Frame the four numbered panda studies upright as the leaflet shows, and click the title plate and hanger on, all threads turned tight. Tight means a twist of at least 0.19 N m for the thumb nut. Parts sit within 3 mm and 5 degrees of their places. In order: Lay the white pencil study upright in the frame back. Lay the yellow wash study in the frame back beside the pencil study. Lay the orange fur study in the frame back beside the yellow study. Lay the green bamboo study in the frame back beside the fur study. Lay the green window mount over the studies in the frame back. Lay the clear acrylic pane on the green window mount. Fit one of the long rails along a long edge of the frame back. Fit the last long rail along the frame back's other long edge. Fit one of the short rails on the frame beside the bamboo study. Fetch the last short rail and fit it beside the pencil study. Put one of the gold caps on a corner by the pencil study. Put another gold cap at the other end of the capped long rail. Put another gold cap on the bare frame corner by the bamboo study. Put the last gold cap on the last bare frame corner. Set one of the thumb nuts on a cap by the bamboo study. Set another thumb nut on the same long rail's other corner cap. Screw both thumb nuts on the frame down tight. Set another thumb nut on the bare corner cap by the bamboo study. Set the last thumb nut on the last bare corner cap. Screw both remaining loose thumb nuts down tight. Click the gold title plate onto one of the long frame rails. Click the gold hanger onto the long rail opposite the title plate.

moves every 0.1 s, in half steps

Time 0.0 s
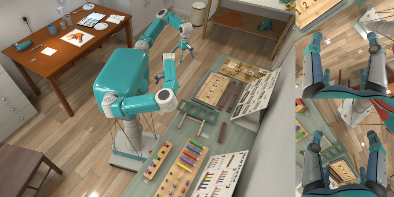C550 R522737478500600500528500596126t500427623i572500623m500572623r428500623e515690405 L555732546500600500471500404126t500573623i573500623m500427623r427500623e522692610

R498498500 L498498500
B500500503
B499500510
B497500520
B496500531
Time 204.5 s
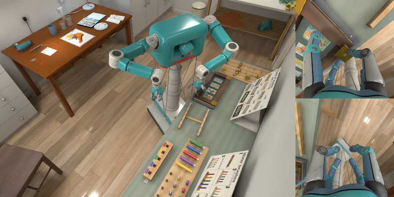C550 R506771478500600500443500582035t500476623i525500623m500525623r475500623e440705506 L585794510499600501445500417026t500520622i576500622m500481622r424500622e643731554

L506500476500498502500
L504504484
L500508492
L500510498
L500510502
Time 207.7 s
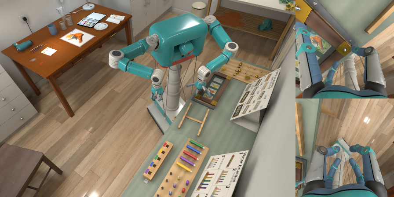C550 R506771478500600500443500582035t500476623i525500623m500525623r475500623e440705506 L586792507497600501445499416046t500529623i596500608m500470623r404500608e642730554

hold
hold
hold
B497500500
B489500500
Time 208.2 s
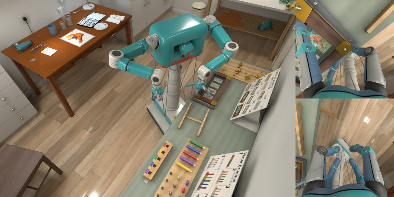C550 R506772479500600500443500582035t500476623i525500623m500525623r475500623e440705507 L585791507497600502445500416046t500529623i596500608m500470623r404500608e642730554

B484500500
B488500504
hold
hold
hold
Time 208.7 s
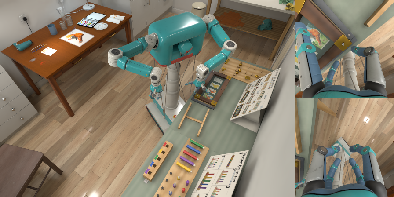C550 R504772482500600500443500582035t500476623i525500623m500525623r475500623e438705511 L584792511497600502445500416046t500529623i596500608m500470623r404500608e640730558

hold
hold
hold
hold
hold
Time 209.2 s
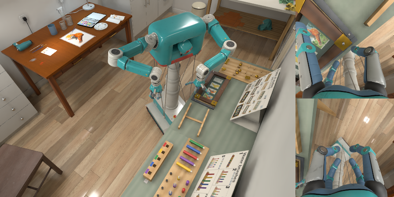C550 R504771483500600500443500582035t500476623i525500623m500525623r475500623e438705511 L583791512497600501445500416046t500529623i596500608m500470623r404500608e640730558

hold
Lt500501500r500500501 B500500500
Lt500507502i496500503m500493502r504500503
Lt500522504i488500509m500479504r512500509
Lt500531502i481500512m500465501r519500512
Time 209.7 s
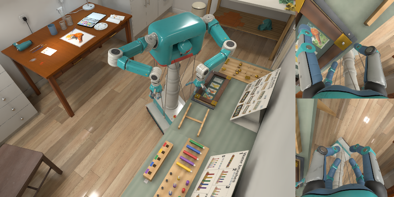C550 R504771483500600500443500582035t500476623i525500623m500525623r475500623e438705511 L583791512497600501445500416073t500544627i589500614m500457627r411500614e640730558

Lt500533498i481500511m500465498r518500511
Lt500523496m500476496r513500507
hold
hold
hold
